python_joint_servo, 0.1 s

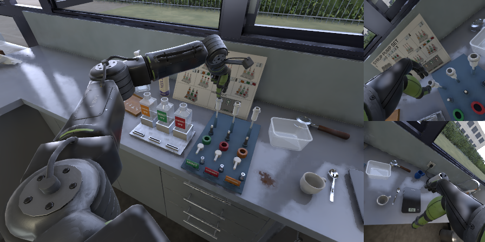R joints 98 23 -62 80 -119 100 -132, 585 -108 372, 0 0 -100, 100 0 0, 96, tips 15 -12 123, 21 106 124, 4 106 125, -13 107 122, -28 104 102. L joints 89 59 -82 81 63 -69 44, 605 419 199, 0 0 -100, -94 -35 0, 28, tips 15 -26 124, 24 -68 126, 6 -69 126, -10 -40 66, -21 -39 59. Torso joints 451. Base. Head 48 41. Camera 81 64 578, 50 56 -66, 74 -67 0
right.servo_j([1.714, 0.402, -1.075, 1.395, -2.080, 1.742, -2.310])
right.gripper.move(0.096)
right.move_thumb(0.015, -0.012, 0.123)
right.move_index(0.021, 0.106, 0.124)
right.move_middle(0.004, 0.106, 0.125)
right.move_ring(-0.013, 0.107, 0.122)
right.move_little(-0.028, 0.104, 0.102)
left.servo_j([1.553, 1.033, -1.425, 1.406, 1.096, -1.212, 0.776])
left.gripper.move(0.028)
left.move_thumb(0.015, -0.026, 0.124)
left.move_index(0.024, -0.068, 0.126)
left.move_middle(0.006, -0.069, 0.126)
left.move_ring(-0.010, -0.040, 0.066)
left.move_little(-0.021, -0.039, 0.059)
torso.move(0.451)
base.move(0.000, 0.000, 0.000)
head.move(0.840, 0.712)

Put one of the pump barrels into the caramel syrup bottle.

left.servo_j([1.516, 1.039, -1.430, 1.414, 1.078, -1.178, 0.796])
left.gripper.move(0.018)
left.move_thumb(0.015, -0.031, 0.124)
left.move_index(0.024, -0.063, 0.125)
left.move_middle(0.006, -0.063, 0.126)
